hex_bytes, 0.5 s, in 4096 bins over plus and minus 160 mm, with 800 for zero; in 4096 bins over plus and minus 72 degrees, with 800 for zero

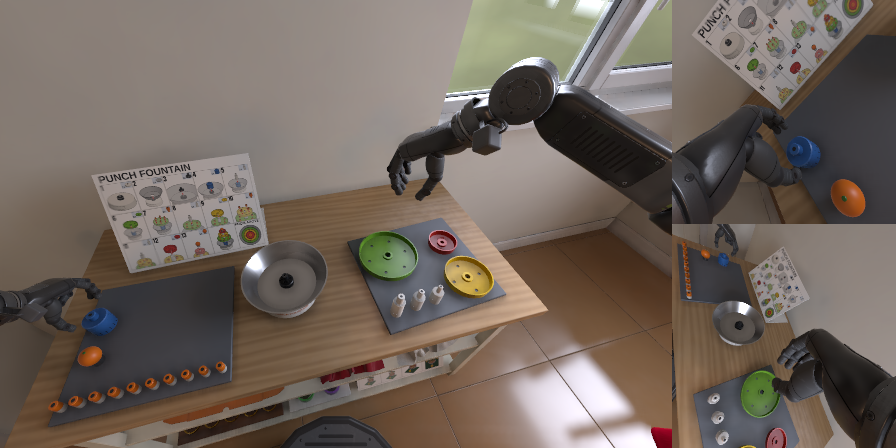R 141 326 401, 0 100 0, -87 0 50, 23, tips 15 28 124, 21 65 125, 4 66 125, -12 66 121, -27 68 109. L -607 611 300, 0 100 0, -1 0 -100, 66, tips 15 -6 124, 24 -87 125, 6 -87 125, -10 -40 66, -21 -39 59. Base. Head 0 46. Camera 1459, 0 72 69, 100 0 0

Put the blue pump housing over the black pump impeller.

802803800800800800C3A8008008008008008008008008008008008008008008008147FB8088008008004FE800800800800800800800800800800800800800800800800800800800800
